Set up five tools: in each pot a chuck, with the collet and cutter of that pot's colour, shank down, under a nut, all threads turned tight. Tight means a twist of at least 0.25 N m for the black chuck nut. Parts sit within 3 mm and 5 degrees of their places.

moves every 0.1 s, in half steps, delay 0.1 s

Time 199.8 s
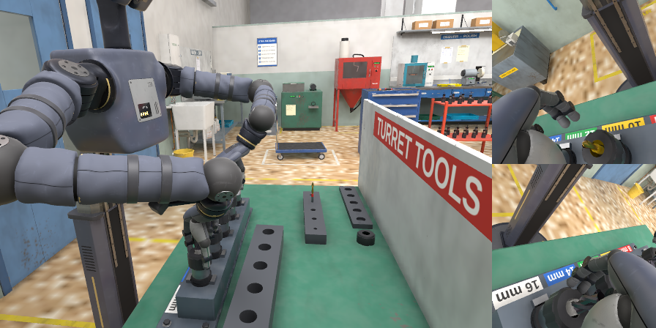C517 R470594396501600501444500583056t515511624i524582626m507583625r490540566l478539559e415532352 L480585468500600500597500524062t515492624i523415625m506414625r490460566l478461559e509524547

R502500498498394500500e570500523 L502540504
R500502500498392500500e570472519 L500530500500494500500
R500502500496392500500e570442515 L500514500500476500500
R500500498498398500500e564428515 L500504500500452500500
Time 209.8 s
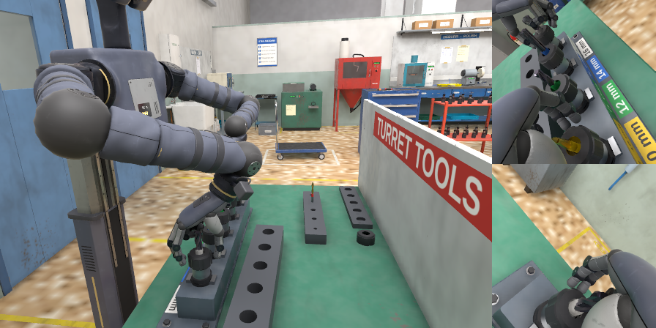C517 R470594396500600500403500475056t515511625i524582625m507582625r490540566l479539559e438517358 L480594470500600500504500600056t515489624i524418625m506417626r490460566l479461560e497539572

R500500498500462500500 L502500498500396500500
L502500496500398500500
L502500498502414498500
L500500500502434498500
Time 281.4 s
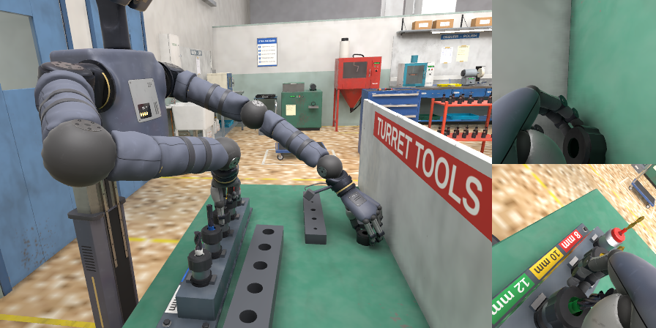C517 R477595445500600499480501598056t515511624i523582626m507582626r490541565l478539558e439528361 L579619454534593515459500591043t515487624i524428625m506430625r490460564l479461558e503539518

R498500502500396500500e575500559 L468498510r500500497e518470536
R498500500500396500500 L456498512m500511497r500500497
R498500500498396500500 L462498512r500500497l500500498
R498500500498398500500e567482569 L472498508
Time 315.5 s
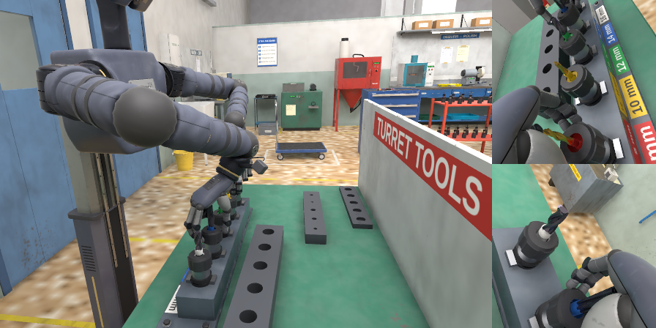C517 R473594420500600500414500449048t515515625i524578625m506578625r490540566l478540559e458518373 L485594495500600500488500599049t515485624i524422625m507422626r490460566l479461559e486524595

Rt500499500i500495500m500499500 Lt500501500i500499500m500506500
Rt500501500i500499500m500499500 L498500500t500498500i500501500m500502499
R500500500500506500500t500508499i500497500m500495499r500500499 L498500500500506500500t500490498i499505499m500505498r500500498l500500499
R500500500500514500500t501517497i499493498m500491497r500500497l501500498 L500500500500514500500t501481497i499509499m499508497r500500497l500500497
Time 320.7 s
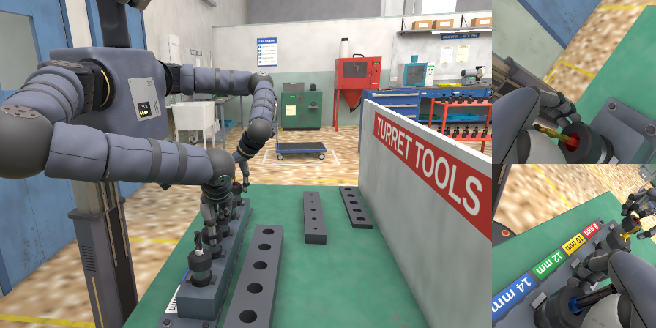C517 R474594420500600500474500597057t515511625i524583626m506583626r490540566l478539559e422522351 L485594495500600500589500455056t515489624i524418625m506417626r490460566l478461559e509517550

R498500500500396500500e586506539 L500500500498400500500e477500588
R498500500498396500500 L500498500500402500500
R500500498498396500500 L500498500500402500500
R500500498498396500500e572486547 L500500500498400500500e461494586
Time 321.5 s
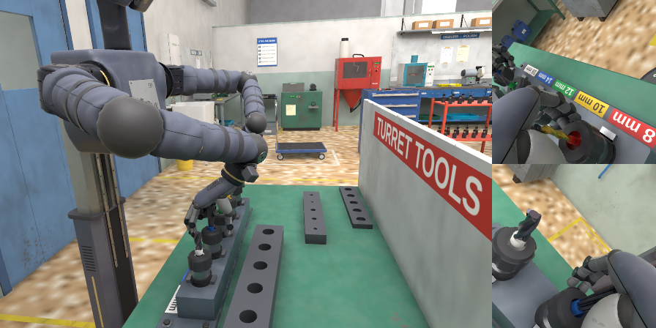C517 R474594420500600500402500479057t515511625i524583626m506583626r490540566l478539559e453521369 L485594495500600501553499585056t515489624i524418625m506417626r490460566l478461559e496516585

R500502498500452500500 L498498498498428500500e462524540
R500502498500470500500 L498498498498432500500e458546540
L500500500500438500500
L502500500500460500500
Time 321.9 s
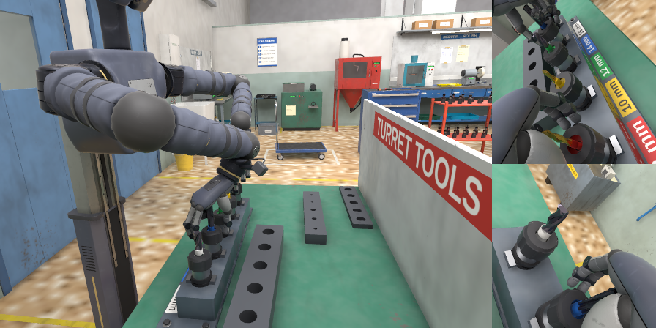C517 R474595420500600501413500450057t515511625i524583626m506583626r490540566l478539559e457520373 L485594494500600500503500600056t515489624i524418625m506417626r490460566l478461559e488520594

L502500500500484500500
R500500498 L502500498500496500500
hold
hold
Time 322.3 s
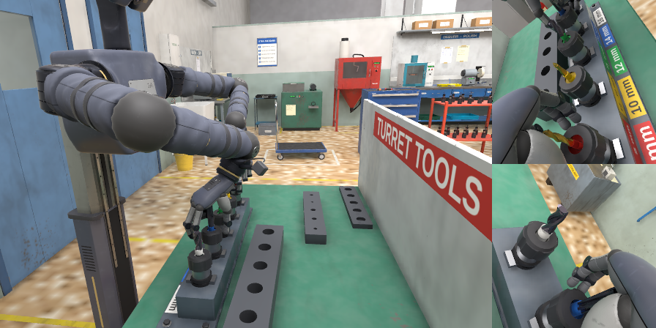C517 R473594420500600500413500450057t515511625i524583626m506583626r490540566l478539559e457520373 L485594494500600500490500599056t515489624i524418625m506417626r490460566l478461559e486523595

hold
hold
R500500500500502500500t500504500i500495500m500494500 L500500500500502500500t500495500i500505500m500505500
R500498502
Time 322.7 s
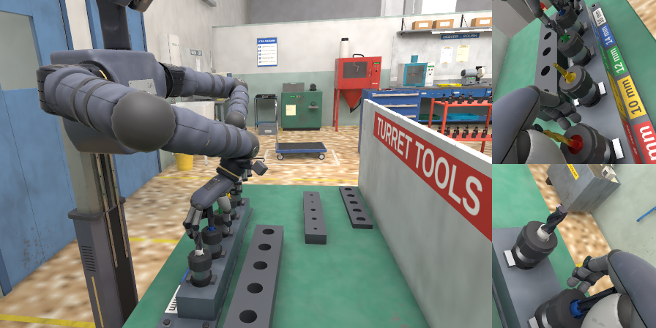C517 R473594420500600500413500451056t515511625i524583626m506583626r490540566l478539559e457520373 L485594494500600500490500600056t515489624i524418625m506417626r490460566l478461559e486523595

R500498502500502500500t500504500i500495500m500494500 L500500500500502500500t500495500i500505500m500505500
R500498504t500504500i500495500m500494500 Lt500501500i500505500m500505500
R500498502t500504500i500495500m500497500 Li500505500m500505500
Rt500504500i500499500m500499499 Li500505500m500506500
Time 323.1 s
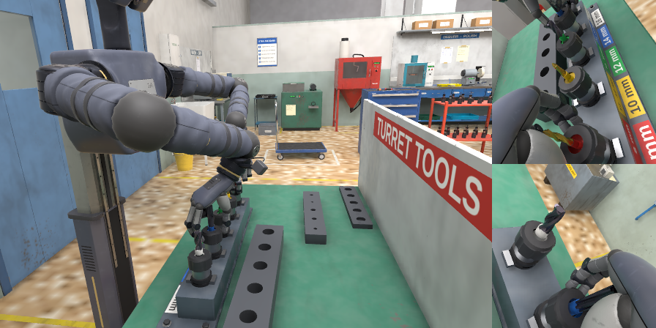C517 R473594420500600500412500452046t515516625i524577626m506577626r490540566l478539559e457520373 L485594494500600500491500600048t515487625i524424625m506424626r490460566l478461559e486523595

R500500500500506498500t500506499i500496499m500495498 L500500500500506500500i499500500m500506500
R500500502500516500500t501514497i499493498m500491497r500500497l501500497 L500500502500516500500m500503500
R500498502500534500500t502520496i499489498m500488497 L500502502500534500500t500492499i499504499m500503498
R500498502500552500500r500500497 L500502502500550500500t501484498i499509498m500507497r500500497l501499498
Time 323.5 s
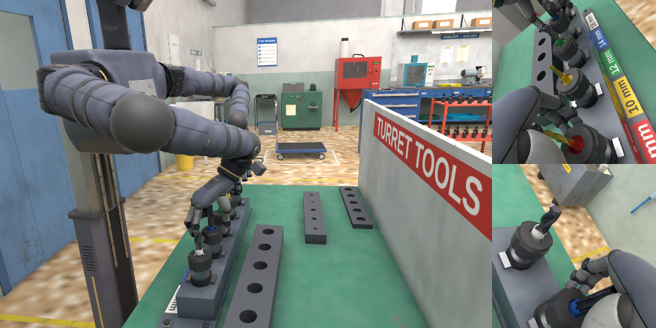C517 R473594420500600500409500459043t515517624i524575625m506576625r490540564l479539558e457520372 L485594494500600500500500600047t515488624i523424626m506428626r490460566l478461559e487522595

R500498500500566500500t502520496i499489498m500487497r500500497l501500498 L498502502502562500500t501479497i499512498m500510497
R500498500500572500500l501500498e470504474 L498500502502570500500i499512498m500510497r500500497l501499497
R500498502500578500500r500500497l500500498 L498500502500576500500r500500497
R500498502500588500500r500500497l500500498 L498500502500586500500t501483497l500500498
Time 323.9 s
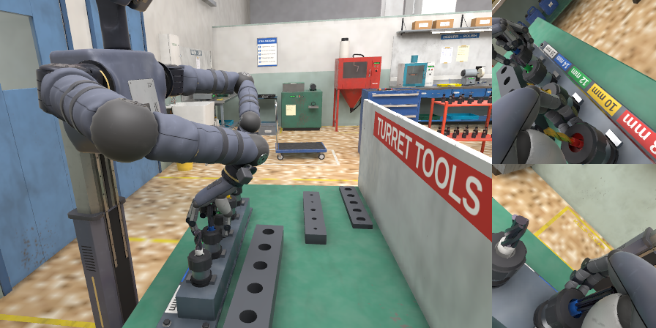C517 R473594420500600500400500507043t515517624i524575625m507576626r490540561l479539555e452522368 L485594494500600500545500589042t515483624i524425625m506428625r490460563l479460557e493517589

R502500502500598500500e438500455 L498500504500598500500i499513498r500500497l500500498
R502500502500602500500m499488497r500501498l500501498 L500502504500602500500l500500498
R502498502500604498500 L500502504502602500500r500499497l500499498
R502498502500604498500e414494457 L502502504502602500500e539502410
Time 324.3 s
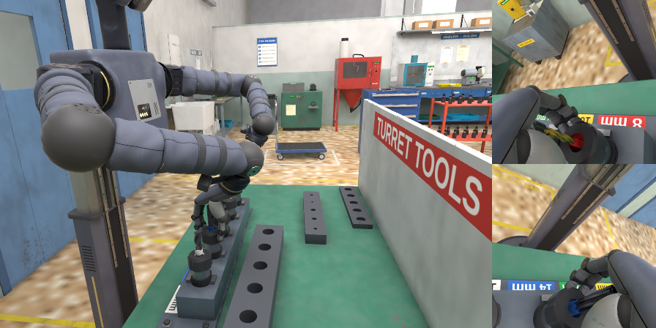C517 R473594420500600500431500572043t516517624i524575625m506575626r490540558l479540553e439522359 L484594494500600499592501538042t515483624i524425626m506428625r490460559l479460554e501520576

R502500502500604500500r499501499l500501499 L502502506502602498500r500499498l500499498
R502500500500604500500 L504502506502602498500e527496412
R504498500500600498500 L504502506502600498500
R504500500500588498500r500501499l500501499 L506502504502588498500r500499499l500499499e515492428
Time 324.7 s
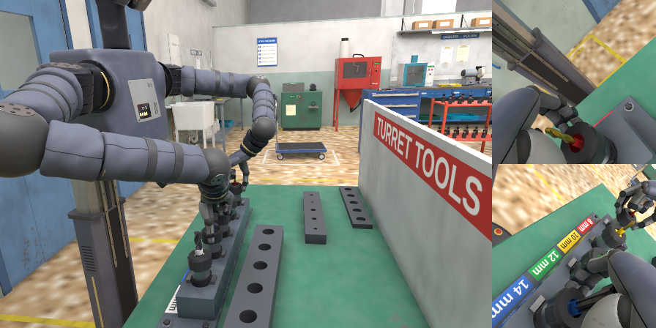C517 R473594420500600499501501600043t516517624i524575625m506575626r490541557l478541552e421521351 L484594494499600499594501465042t515483624i524425626m506428625r490459557l478459552e508520558

R502500500500578500500 L506502502500578498500
R502500500500574500500 L508502502500574498500e508488446
R504500502500572500500 L508502502500572496500r499499499e506486450
R502500502500572500500e464526500 L508502502500570496500e506486456
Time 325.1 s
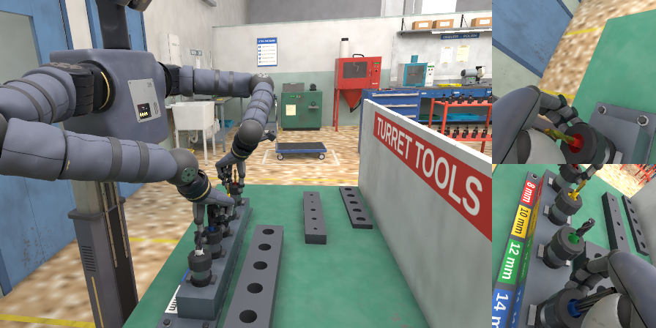C517 R473594420500600500555500583043t516517624i524575625m506575626r490542556l478542551e409519348 L484594495499600500560500420042t514484624i524426626m505428625r490458556l478458551e510518545

R504500500500570500500e466544504 L508504500500576498500e504488456
R504500500500568500500 L508502500500590498500e502482456
R504500500500550500500 L508502500500590496500t504482497
R504498500500524500500 L508502500498576496500
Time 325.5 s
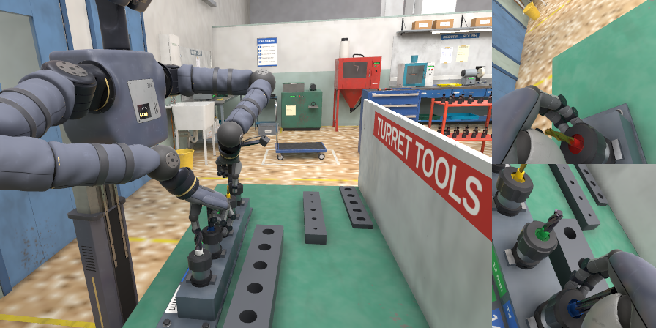C517 R473594421500600500588500547043t516517624i524574625m506575626r490542556l478542551e403526349 L484594495499600500504500400042t514484624i524426626m505429625r490457556l478458551e511515535

L506502498498552498500
R504500500500502500500 L506504498500524498500
hold
L506502496m501508498
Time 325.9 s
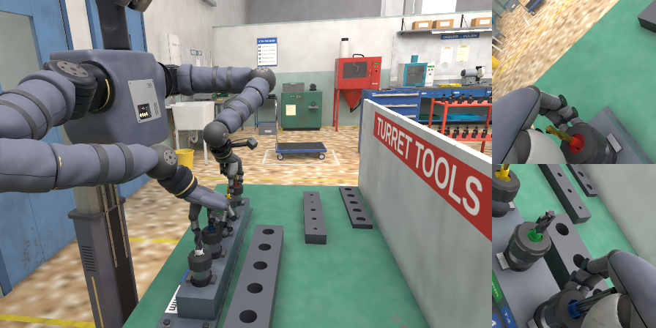C517 R474594421500600500591500541043t516516624i524574625m506574626r490542556l478542551e403527349 L484594495499600501473501404042t515484624i524426626m505429625r490457556l478458551e510513531

L506502496498500498500
L502502500500500500500
hold
hold
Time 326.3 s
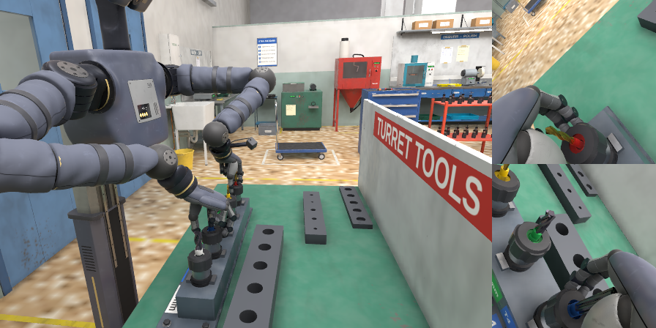C517 R474594421500600500591500541043t516516624i524574625m506574626r490542556l478542551e403527349 L484594496499600501473501404042t515484624i524426626m506429625r490457556l478458551e510513531

L506500498
L502500500500500500500
hold
hold
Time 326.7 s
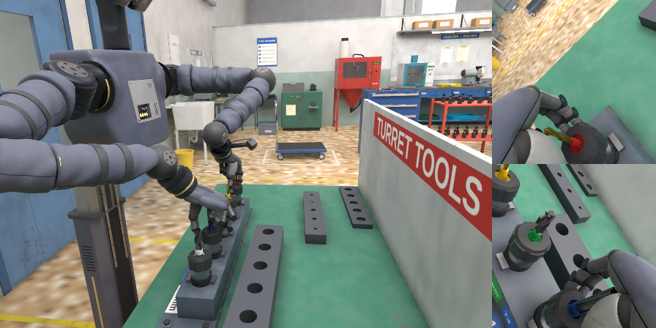C517 R474594421500600500591500541043t516516624i524574625m506574626r490542556l478542551e403527349 L483594496498600502472501404042t515485624i524426626m506429625r490457556l478458551e510513531

hold
hold
L502500500500500500500
hold
L502500500
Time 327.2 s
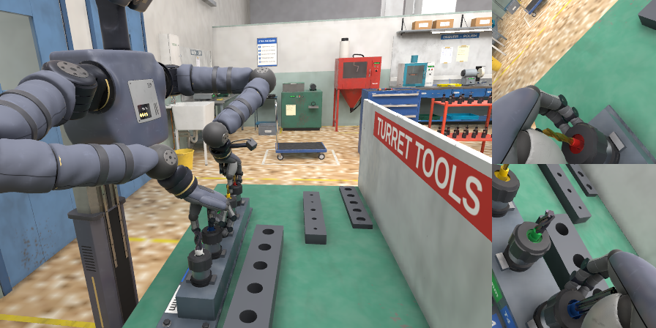C517 R474594421500600500591500541043t516516624i524574625m506574626r490542556l478542551e403527349 L483594496497600502472501404042t516485624i524426626m506429625r490457556l478458551e510513531

hold
Rt500513498i499495499m500494498r500501500 L504500500t502488499i499507499m500505499
R502498500500498500500t500502500i500499500m500499500r500501500 L508500496498496496500t500498500i500501500m500501500
R502498500500496500500t500499500i500501500m500501500r500499500 L512502494496496494500t500501500i500499500m500499500
Rt500498500i500503500m500503500r500499500 L510502496t501502500i500497500m500498500
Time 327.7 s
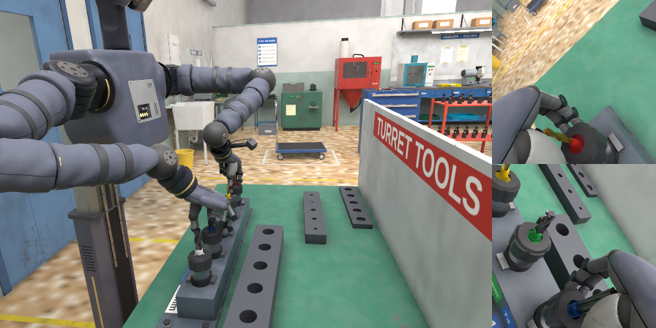C517 R474594421500600500591500542045t516515625i524574625m506575626r490543556l478542551e403527349 L484594496499600501474501403044t515485625i524426626m506428626r490457556l478458551e510513531

R502500498500496500500t500497500i500504500m500504500 L506502498498496500500t501503500i500497500m500497500
R500502498500490500500t500495500i500506500m500508500r500500501l500499501 L502500498500488500500t501505500i500493500m500493500r500501501l500501501
R500502500500478500500t499496500i500505500m500506500r500498503 L500500498500476500500m500491499r501503503
R498500502500458500500t499499499i500504500r500499506l501498505 L498500500500460500500t500501500r500502506l500502503
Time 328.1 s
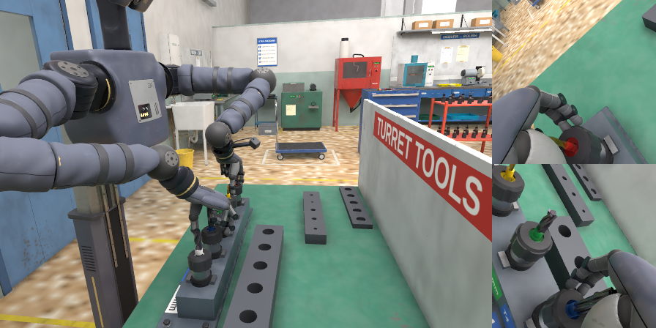C517 R474594420500600500588500548055t516510625i524579625m506581626r490541557l478541551e403526349 L485594495500600500480500402054t516490625i524420626m506422626r490458556l478458552e510513532

R498500502500442500500t499501500l501499503 L498500502500446500500t499498500m500497500l501502506
R500500500500434500500t500502500r500500503l501499506e522478498 L500500500500436500500r500500503l501501504
R502500500500432500500r500500502l500499504 L500500500500432500500m500501500r500500502l501500503
R502498500500428500500t500501500r500500502l500499504 L500500500500428502500r500500502l500500502e498512534
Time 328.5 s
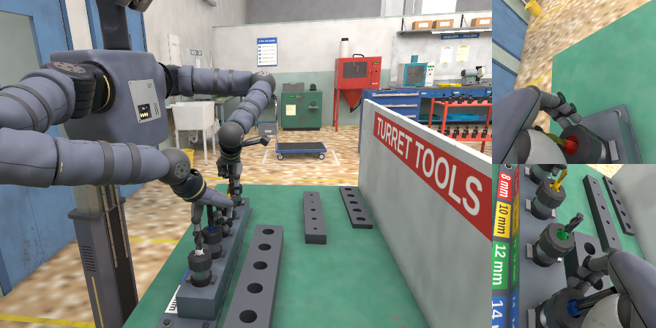C517 R474594420500600500560500580057t515511624i524582625m506583626r490540562l479540557e405523348 L485594495500600500522500402057t515489625i524418626m506417626r490460562l478460557e511516536

R498500502500420500500r500500502 L500500500500422500500r500500502
R498498502500414500500r500500502 L500500502500418500500r500500502
R498498502500406500500r500500502 L500500502498412500500r500500502l501500501e493510564
R500500502500400502500 L500500500498404500500r500500502
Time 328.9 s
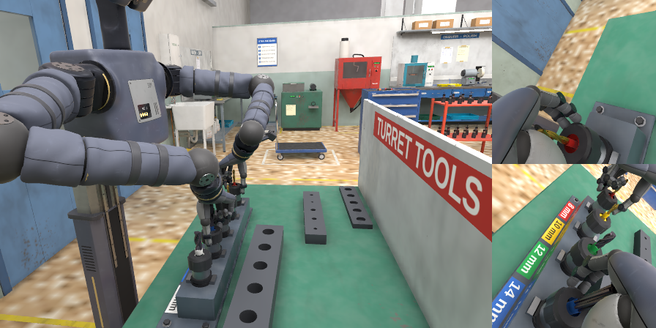C517 R474594420500600499505501600056t515511624i524582625m506583626r490540565l478539560e415523350 L485594495500600501572500431056t515489625i524418626m506418625r490460564l478460558e510519545

R500500502500398502500 L500500500498400500500e483508578
R500500502500398500500 L500500502500400502500
R498500500500398500500 L500500500500402500500e473502588
R498500500500396500500e580502543 L498500500500402500500
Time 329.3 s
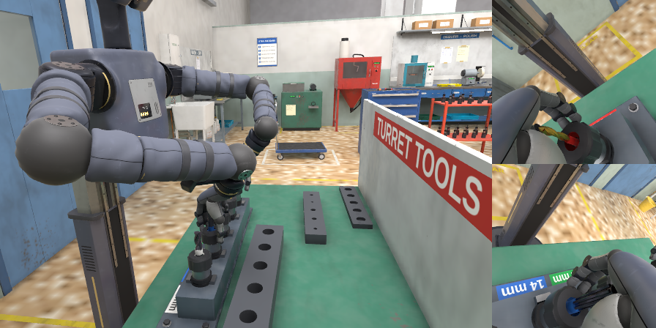C517 R474594421500600500435500576056t515511624i524582625m506583626r490540566l478539560e432526356 L485594495500600500600500498056t515489625i524418626m506418625r490460566l479460559e506521562

R498500500498396500500e578488545 L500498500498400500500
R500500498498398500500e570484545 L500500500498400500500
R500500498498398500500 L500500502500400500500
R500500498498402500500e550488540 L498500502500402500500e459484564
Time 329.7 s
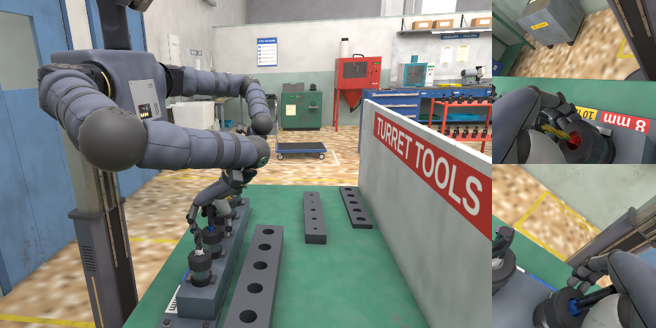C517 R474594420500600501401500510056t515511624i524582625m506583626r490540566l478539560e448525365 L485595495500600501575500567056t515489625i524418626m506418625r490460566l479460559e499520580

R500500500500420500500 L498498500498410500500
R500500500500440500500e528478524 L498498498498420500500e458518548
R498502500500460498500e522470518 L498498496500426500500e456544542
R500500500498482498500 L500500500500432500500
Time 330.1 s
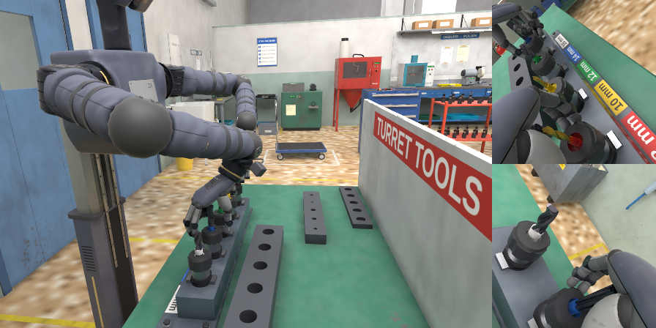C517 R474594420500600500410500457056t515511624i524582625m506583626r490540566l478539560e456522372 L485594495500600500520500598056t515489625i524418626m506418625r490460566l479460559e490520592

R500500500 L502500500498448500500
L502500498498474500500
L502500498500492500500
hold
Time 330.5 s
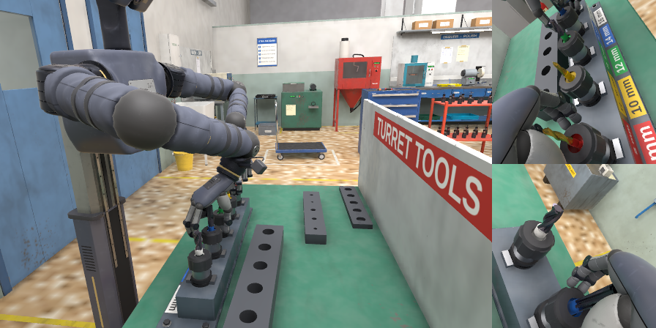C517 R474594420500600500412500453056t515511624i524582625m506583626r490540566l478539560e458519373 L485594494500600499489501599056t515489625i524418626m506418625r490460566l479460559e484526596

hold
Rt500505500i500495500m500494499 L498498500500502500500t500495500i499505500m500505500
R498500500500502500500 L496498500500504500500
Rt500505500i500495500 Lt500495500i500505500m500505500
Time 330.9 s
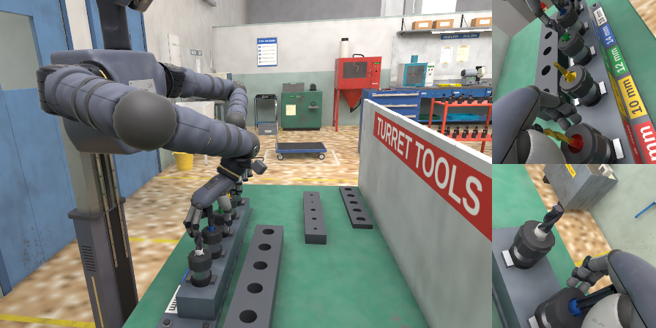C517 R474594420500600500412500453051t515513624i524580625m506580625r490540566l478539560e458519373 L485594494500600500490500599052t515487625i524420626m506420625r490460566l479460559e485526596

Rt500504500i500495500m500495500 Lt500501500i500506500m500505500
Rt500504500 L498500500t500501500i500506500m500505500
R500500500500502500500t500503500i499499500m500499500 Li500503500m500505500
R502500500500506500500t500511499i499496500m500497499r500500498l501500498 L498500500500506500500i500500499m500502500
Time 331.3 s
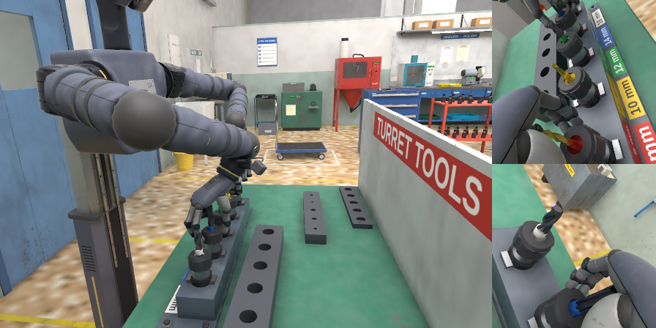C517 R473594420500600500411500454045t515516625i524576625m506576625r490540566l478539560e458519373 L485594494500600500491500600047t514487625i524425626m506426625r490460566l479460559e485526596

R502500500500516500500t501518497i499493499m500493498r500500497 L498500500500516500500t501492499i500505499m500503499r500500499
R500500502500534500500t502520496i499491498m500491497l501500497 L500500502500534500500t501484498i499509498m500506498r500500497l500500498
R498500502502552500500t503520496i499488498m500488497r500500497l501500497 L500500502502550500500t502478496i499512498m500509497
R498500502502566500500r500500497 L500500500502564498500t501480497r500500497l501500497
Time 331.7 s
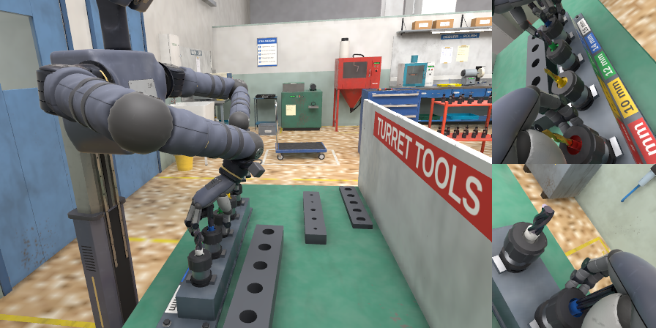C517 R474594420500600499404500471043t515518624i524576625m506577625r490540563l479539557e456520372 L484594494500600500509500600044t515484624i524426625m506426625r490460564l479460558e486524595

R500500500500572500500r500500497l500500498e470500472 L500500500500572500500t500480496i499514497m500510497r500500497
R500500502500580500500t501520495r500500497l500500498 L500500500500578500500l501499498
R500500502500590500500 L500500502500590500500r500500497l500500498
R500500502502598500500r500501497l500501498 L500500502500598500500l500500498e545506432
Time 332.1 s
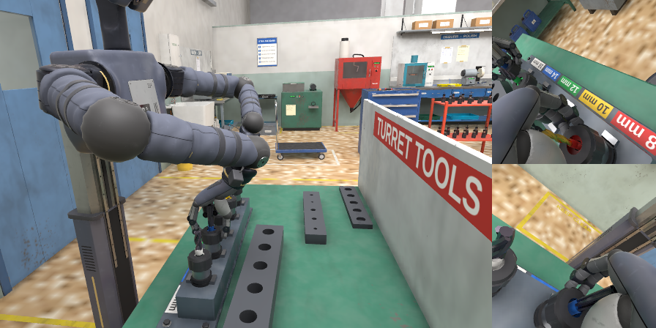C517 R473594420500600500404500527043t516518624i524575625m506576625r491540560l479539554e449521366 L484594494500600500559500581043t515484624i525426625m506427625r490460561l479460555e493522588

R502500502500602498500 L502500500500602500500r500499497l500500498
R502500502500602498500e424492457 L502500500500602500500
R502500502500602500500r499501499l500501499 L502500502500602500500r500499498l500499498
R504500502500602500500 L502500502500602498500e535496410
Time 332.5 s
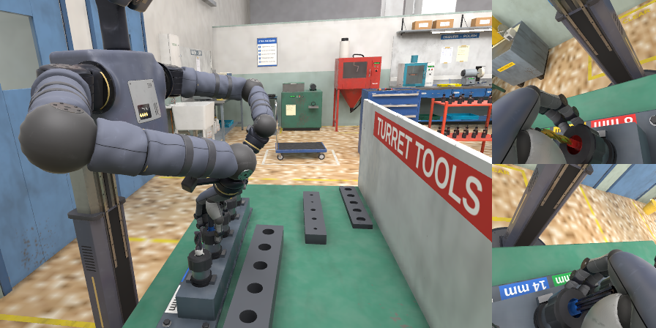C517 R473594420500600499448500586043t516518624i524575625m506576625r491541557l479540552e434522356 L484594495499600500598501519043t515484624i525426625m506427625r490459558l479460553e502524572

R504500502500604498500 L502500500500602498500
R504500500500600498500t500521496r500501499l500501499 L502500500500598498500r500499499l500499499
R504500500502588498500 L504500500500586498500e515492428
R504500500500578498500 L504500500500576498500
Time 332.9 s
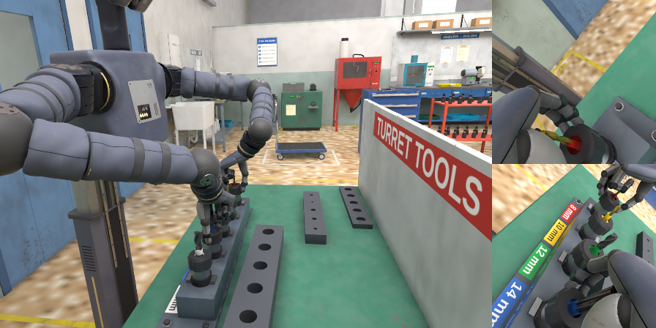C517 R473594420500600499520501598043t516517624i524575625m506575625r490542556l478541551e417520350 L484594495499600499586500449043t515484624i525426625m506427625r490459557l478459551e508523555

R504500500500572500500 L504500500500572498500r499499499
R504500500500570500500 L504500500500570498500e506490450
R502500500500570500500e466526500 L504500498500568498500
R502500500500568500500e466544504 L504500498500576498500e508470450
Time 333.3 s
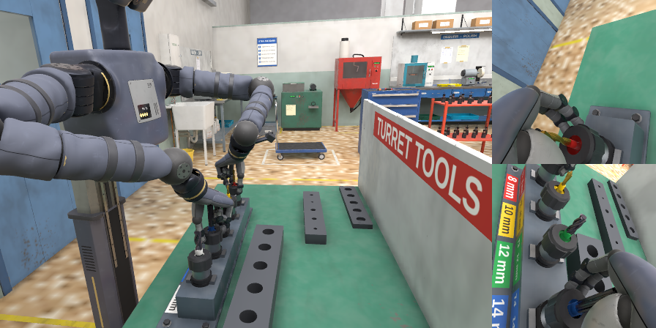C517 R473594421500600500567500575043t516517624i524574625m506575625r490542556l478542551e408519348 L484594495499600500549500413043t515484624i525426625m506427625r490458556l478458551e510521544

R504500498500566500500 L504500498500590498500e503456440
R504500498500550498500 L504500498500590498500
R504500498500524498500 L504500498498576498500e500476470
L502500498498550498500
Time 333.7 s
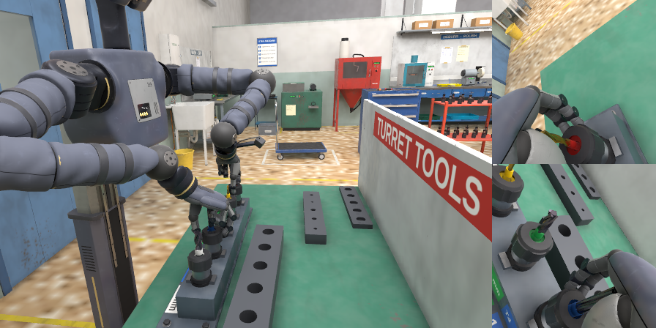C517 R473594421500600500591500543043t515517624i524574625m506575625r490542556l478542551e403526349 L484594495499600501489501401043t514484624i525427625m506427625r490458556l478458551e510515533

L502500498498524500500
hold
hold
Rt501517497i499494499m500493498r500501500 L502500498500498498500t501485498i498509499m500508498r500499500
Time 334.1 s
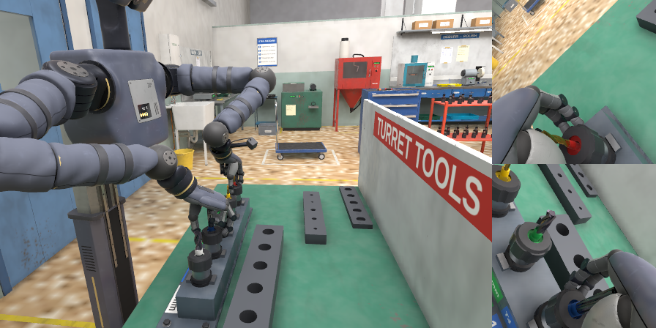C517 R473594421500600500591500542043t515516624i524574625m506575625r490542556l478542551e403526349 L484594495499600500473500404043t514484624i525427625m506427625r490458556l478458551e510513531

R504500498498498500500t500506500i500498500m500498500 L502500498500496498500t500495500i499503500m500503500r500499500
Rt500499500i500501500m500501500r500499500 Lt500501500i500499500m500499500r500501500
R504500498500496500500t500498500i500502500m500502500r500499500 L502500498498496500500t500502500i500498500m500498500r500501500
R502500498500490500500t500498500i500504500m500504500 L500502498498490500500t501503500i500497500m500497500
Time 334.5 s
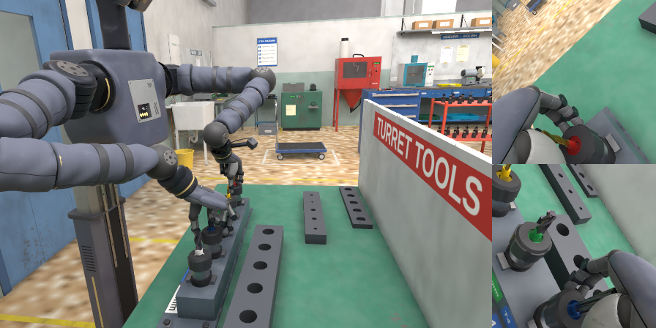C517 R474594421500600500590500543046t515514625i525575625m506575625r490542556l478542551e403526349 L484594495500600501474501403046t513486624i525425626m506425625r490458556l478458551e510513531

R500500498500482500500t499497500i500505500m500505500 L500502498500482500500t501504500i500496500m500496500
R500502500500464502500t499497500i500506500m500505500r500500503l500499504 L500500500500466500500i500494500m500493500r500500503l501502502
R500502500500448502500r500499504l500499503 L500500502500448500500t501501500m500495500r500501504l500501503
R500500502500438500500t500500499i499503500m500502500r500499508l501498506 L500500502500438500500i499497500r500501507l501502506e500512524
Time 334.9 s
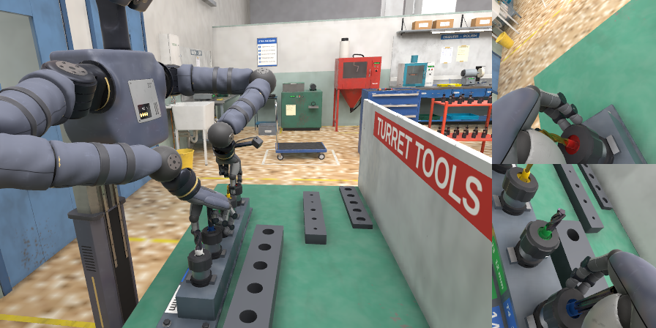C517 R474595420499600500580501560055t515511625i524580625m507581625r490542558l478541553e403525348 L484594495500600500494500400055t514489624i525420626m506419625r490458558l478459552e510514532

R500500502500432500500t500501500l500499503 L500500500500432500500
R500500500500428500500l500500503 L500500500498430500500r500500504l500500503
R500498500502422500500r500500502l500500502 L500500500498426502500r500500502l500500502e498510542
R498498502502416500500 L500500500500420502500r500500502l500500502
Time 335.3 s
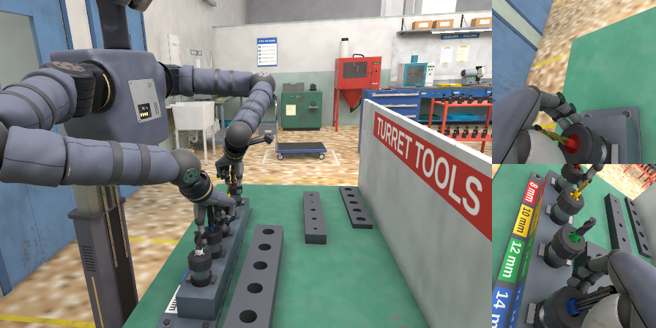C517 R474595420500600499541501591056t515511625i524582625m507582625r490541565l478540557e408522348 L484594495500600500543500410056t515489624i524418626m506418625r490459564l478460557e510517539

R498498504500410500500e566510515 L500500500500412500500
R500500502500404500500r500500501l501500501 L498500500500406500500
R500500502500398500500 L500500502498402500500e485508580
R498500502500398500500 L500500502498400500500
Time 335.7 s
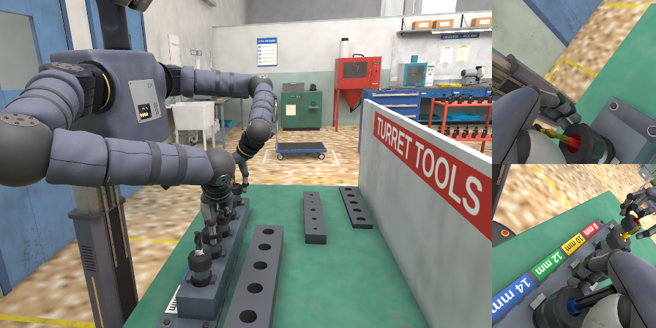C517 R474595420500600500474500597056t515511625i523582625m507582625r490540566l479540559e421524352 L484594494500600500590500457056t515489624i524418626m506418625r490459565l478461559e509519551

R498500500500398500500e586504539 L500500500500400500500e475502586
R498500500500398500500 L500500500500402500500
R500500498498398500500e578494545 L500498500498402500500e463496586
R500500498498398500500e574486547 L500498500498400500500
